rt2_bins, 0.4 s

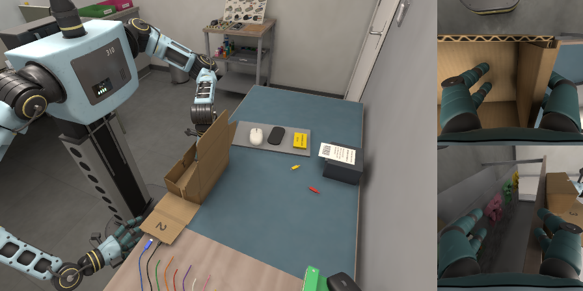R 306 -272 744, 33 88 -34, 12 31 94, 84, tips 19 -50 131, 19 50 131, -19 50 131, -19 -50 131. L 417 61 820, 1 7 -100, 10 99 7, 65, tips 18 41 131, 19 -40 131, -19 -40 131, -19 41 131. Base. Camera 724 -505 1467, -32 67 -67, 92 38 -6

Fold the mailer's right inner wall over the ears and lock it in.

0 130 140 177 128 128 131 63 128 128 128 128 128 128 128 128 128 128 128 128 128 128 128 128 128 128 91 128 128 128 128 127 128 128 127 128 128 128 128 128 128 128
